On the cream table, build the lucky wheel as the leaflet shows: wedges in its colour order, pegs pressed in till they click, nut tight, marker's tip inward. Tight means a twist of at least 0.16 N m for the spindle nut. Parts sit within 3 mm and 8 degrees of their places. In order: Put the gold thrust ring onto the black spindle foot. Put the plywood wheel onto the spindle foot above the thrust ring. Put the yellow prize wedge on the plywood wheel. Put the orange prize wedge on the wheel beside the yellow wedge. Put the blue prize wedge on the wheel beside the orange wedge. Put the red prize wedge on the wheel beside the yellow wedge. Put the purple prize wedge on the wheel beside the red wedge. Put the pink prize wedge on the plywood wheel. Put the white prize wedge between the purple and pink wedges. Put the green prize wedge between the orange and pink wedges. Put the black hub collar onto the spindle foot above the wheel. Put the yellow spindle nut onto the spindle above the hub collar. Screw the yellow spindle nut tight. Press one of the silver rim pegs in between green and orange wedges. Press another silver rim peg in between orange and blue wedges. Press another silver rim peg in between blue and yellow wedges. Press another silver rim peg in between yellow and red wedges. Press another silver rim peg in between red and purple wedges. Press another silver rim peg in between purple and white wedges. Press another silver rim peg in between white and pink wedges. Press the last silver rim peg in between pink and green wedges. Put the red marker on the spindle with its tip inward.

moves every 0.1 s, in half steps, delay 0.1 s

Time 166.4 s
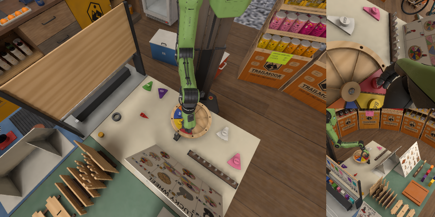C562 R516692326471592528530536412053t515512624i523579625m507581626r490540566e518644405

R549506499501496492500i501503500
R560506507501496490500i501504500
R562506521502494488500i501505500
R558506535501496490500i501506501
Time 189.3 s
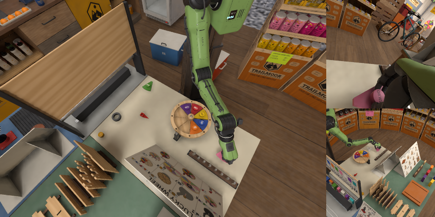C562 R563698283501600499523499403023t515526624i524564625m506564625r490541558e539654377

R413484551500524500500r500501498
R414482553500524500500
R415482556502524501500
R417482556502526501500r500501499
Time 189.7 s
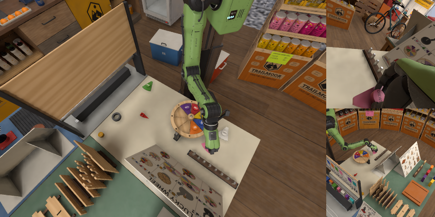C562 R545694295501600498505498400022t516526624i523564625m506563625r490542556e526661388

R419482562500526500500
R422484565499524502500
R425486568501524503500
R428488571501526503500
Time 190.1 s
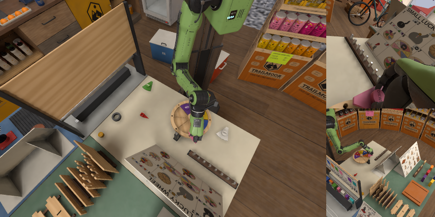C562 R528690309500600498486498401022t516526624i523564625m506563625r490543556e511663400

R432488573501526503500
R437490572501524503500t500513496
R446494565501520503500
R459498553501516503500
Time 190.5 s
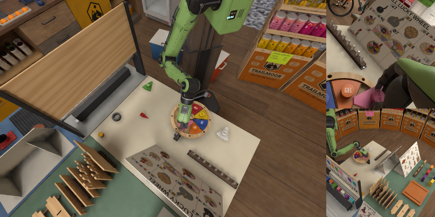C562 R514688325498600498468498405022t516526624i523564625m506563625r490543556e494660413

R474504535502510501500
R486508520
R495506509
hold
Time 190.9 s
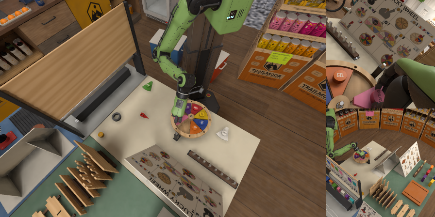C562 R508689332498600499462498407022t516526624i523564625m506563625r490543556e485656420

hold
R501504498
R501506498499496502500t499513497
R501506498499492502500
R500508500499492502500
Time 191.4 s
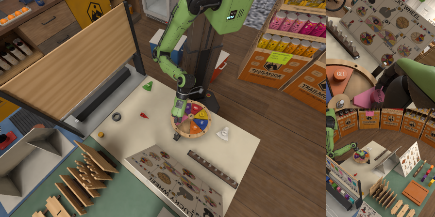C562 R508689332497600499463498407022t515526624i523564625m506563625r490543556e485656420

R502514501
R506520500501498498500
R506524500503500497500
R502522501
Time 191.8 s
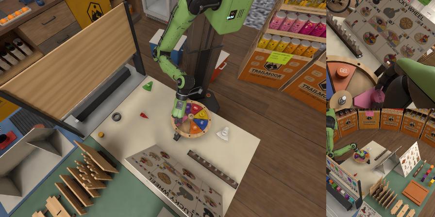C562 R509692332497600499467498406022t515526624i523564625m506563625r490543556e486657422

R498518499
R497514501
R498512499
R500512500501500498500
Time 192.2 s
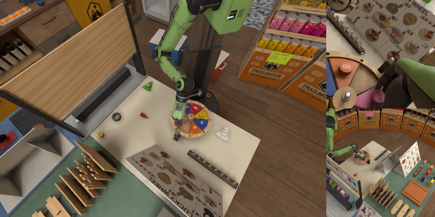C562 R509697332498600500467499406022t515526624i523564625m506563625r490543556e487657422

hold
R500502500
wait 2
R500500500500500500500t500510498i500496499m500494497
Rt500503499i500499499m500498499
R500498500t500499500i500501500m500501500
R500496500t500498500i500502500m500502500
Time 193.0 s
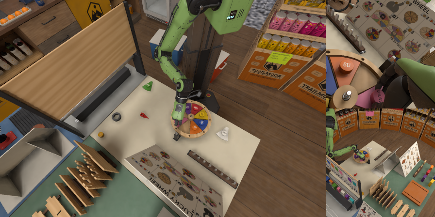C562 R509698332499600500467499406023t515526624i524564625m506563625r490543556e487657423

R500484500500502500500t500497500i500503500m500503500
R502474501500504500500t500496500i500504500m500504500
R504470506507508503500t500489500i500512500m500514500r500498504
R505474510518512504500i500513500m500514500r500499505
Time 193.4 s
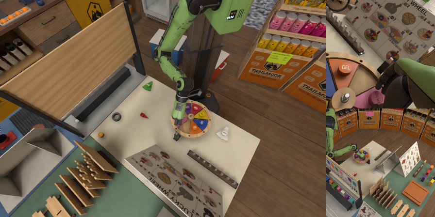C562 R509695332498600500465499406030t515522624i524568625m506567625r490543556e487657422

R507482511525516503500i500510500r500500507
R508490512529516502500m501504500r500499506
R508494514529514502500
R508496514527512502500r500499503
